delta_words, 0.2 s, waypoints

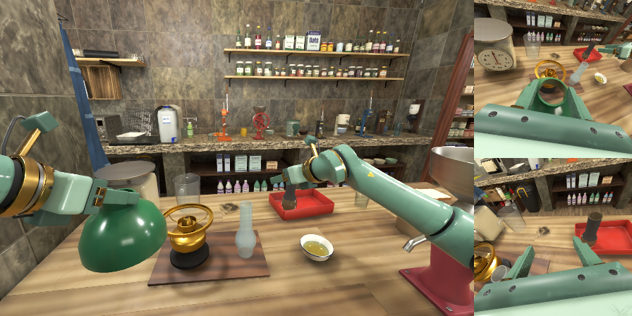R 155 248 580, -37 50 78, 90 -1 43, 76. L -218 170 316, 28 52 81, 95 0 -32, 56. Base. Head -23 17. Camera 489, 0 30 96, 100 0 0

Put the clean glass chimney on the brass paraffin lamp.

R left 50 down 20 near 80 tipnear 3 ccw 14 L up 1 tipnear 1 close 10 B500500500 E503503
